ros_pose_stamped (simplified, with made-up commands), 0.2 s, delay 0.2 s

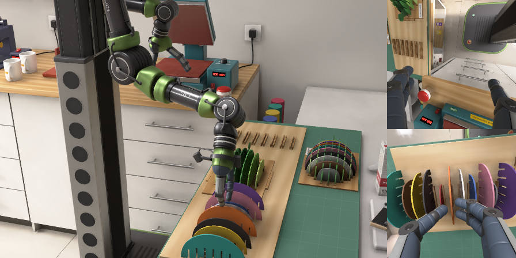R 478 -404 117, 0 0 -100, 0 100 0, 13, tips 0 -15 146, 12 15 146, -12 14 147. L 110 221 260, 31 0 -95, -95 0 -31, 126, tips 0 75 145, 12 -74 147, -12 -74 147. Base. Camera 768 -1591 859, -27 87 -40, 96 29 -2
right_pose: {position: {x: 0.4777, y: -0.4042, z: 0.1173}, orientation: {x: -0.002, y: 1.000, z: -0.002, w: 0.000}}
right_gripper: {position: 0.0125}
right_thumb: {thumb_x: 0.0000, thumb_y: -0.0153, thumb_z: 0.1455}
right_index: {index_x: 0.0115, index_y: 0.0147, index_z: 0.1464}
right_middle: {middle_x: -0.0115, middle_y: 0.0141, middle_z: 0.1467}
left_pose: {position: {x: 0.1099, y: 0.2214, z: 0.2600}, orientation: {x: -0.699, y: 0.698, z: -0.110, w: 0.110}}
left_gripper: {position: 0.1261}
left_thumb: {thumb_x: 0.0000, thumb_y: 0.0752, thumb_z: 0.1454}
left_index: {index_x: 0.0115, index_y: -0.0741, index_z: 0.1465}
left_middle: {middle_x: -0.0115, middle_y: -0.0741, middle_z: 0.1465}
base: {forward: 0.0000, left: 0.0000, turn_left: 0.000}

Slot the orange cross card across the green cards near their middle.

right_pose: {position: {x: 0.4762, y: -0.4032, z: 0.0932}, orientation: {x: -0.002, y: 1.000, z: -0.002, w: 0.000}}
right_gripper: {position: 0.0128}
right_thumb: {thumb_x: 0.0000, thumb_y: -0.0154, thumb_z: 0.1456}
right_index: {index_x: 0.0115, index_y: 0.0153, index_z: 0.1466}
right_middle: {middle_x: -0.0115, middle_y: 0.0149, middle_z: 0.1469}
left_pose: {position: {x: 0.1101, y: 0.2213, z: 0.2601}, orientation: {x: -0.699, y: 0.698, z: -0.111, w: 0.110}}
base: {forward: 0.0000, left: -0.0001, turn_left: 0.000}
